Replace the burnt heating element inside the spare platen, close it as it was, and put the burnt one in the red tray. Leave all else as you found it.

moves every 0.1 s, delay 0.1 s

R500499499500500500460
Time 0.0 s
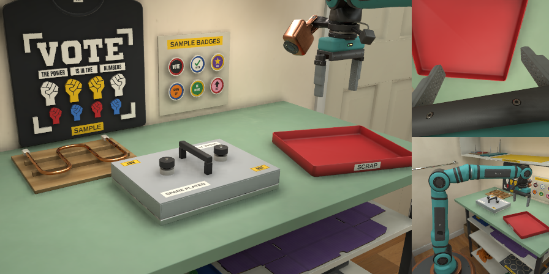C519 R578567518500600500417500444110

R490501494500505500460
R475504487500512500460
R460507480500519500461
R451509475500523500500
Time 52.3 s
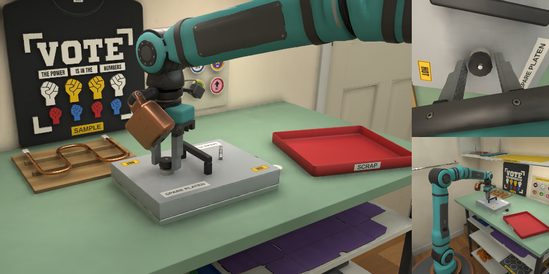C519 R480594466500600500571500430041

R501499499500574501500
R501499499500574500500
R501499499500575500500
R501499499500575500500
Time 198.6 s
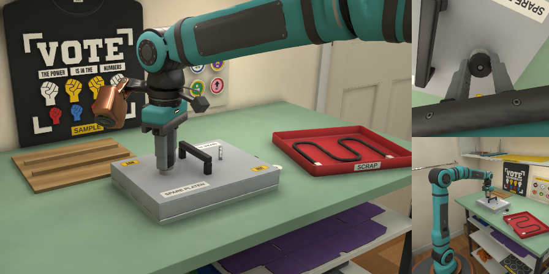C519 R480593466500600500445500416029

R501499499500575501500
R501499499500574501500
R501499499500574501500
R501499499500574501500
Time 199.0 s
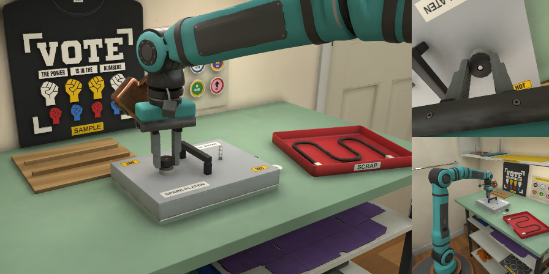C519 R480593466500600500402500480029

R501499499500574501500
R501499499500574501500
R501499499500575501500
R500499499501575501500
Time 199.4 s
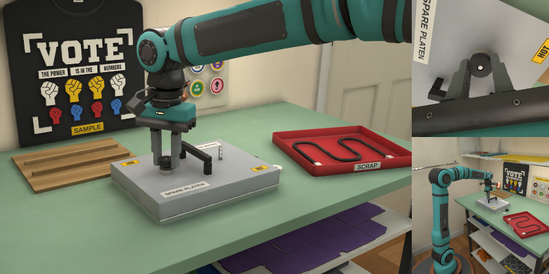C519 R480593466500600500416500555029

R500499499501575501500
R500499499500574500500
R501499499500574500500
R501499499500574500500
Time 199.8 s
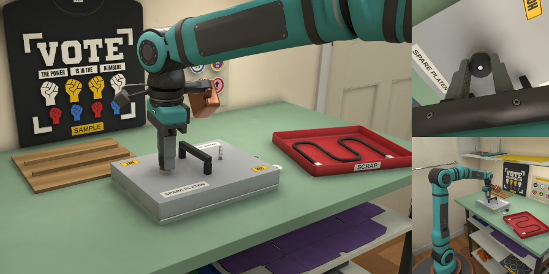C519 R480593466500600500480500598029

R501499499500571500500
R501499499500553500500
hold
hold
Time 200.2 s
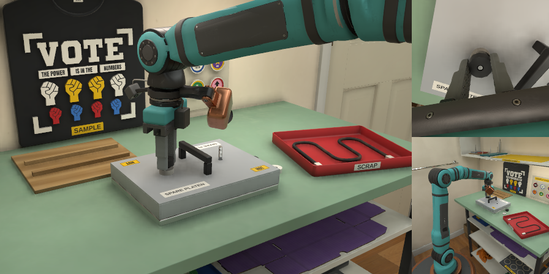C519 R480593466500600500541500591029

hold
hold
hold
R500499499500478500512
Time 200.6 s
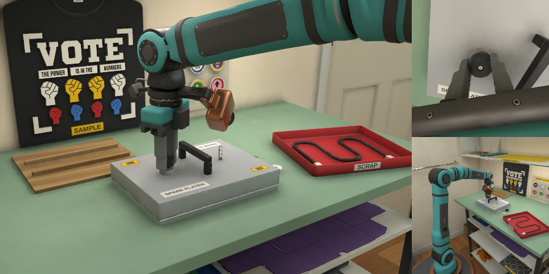C519 R480593466500600500544500590029

R500499499500456500500
R500499499501437500500
R501498500501429500500
R501498500501427500500
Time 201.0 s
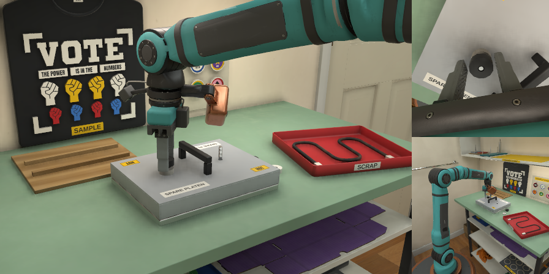C519 R480594466500600500494500600041

R502498500500426500500
R501499500500426500500
R501499500500426500500
R501499499501426500500
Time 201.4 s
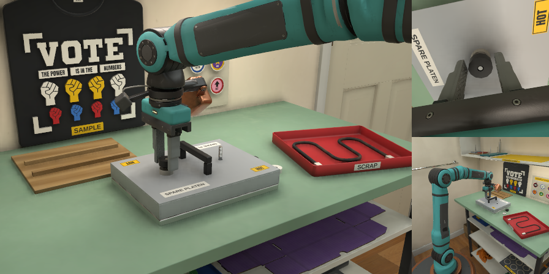C519 R480593466500600500425500567041

R501498499501426500500
R501498499500426501500
R501498500500425500500
R501499500500425500500
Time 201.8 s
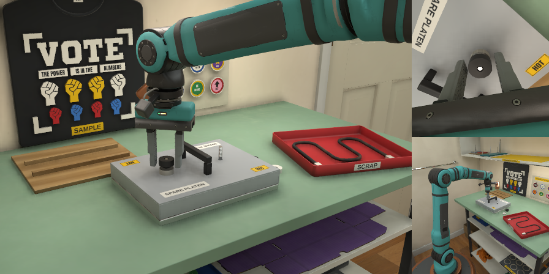C519 R480593466500600500400500495041

R501499500500425500500
R501499499500426500500
R501499500500426500500
R501499500500426500500
